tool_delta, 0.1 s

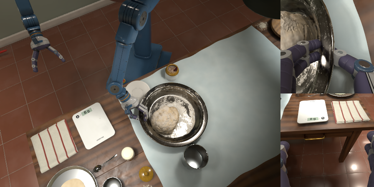R -527 810 585, 35 51 -79, -90 -5 -42, 126, tips 0 -75 146, 12 74 147, -12 74 147. L -41 951 323, 50 74 -45, -86 49 -15, 7, tips 0 6 144, 12 -18 145, -12 -18 145. Camera 997, -5 90 44, 100 5 0

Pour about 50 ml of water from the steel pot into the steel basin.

R500500500500500500496t500508500i500493500m500493500 L501500499499500500493t500490496i500513495m500512495
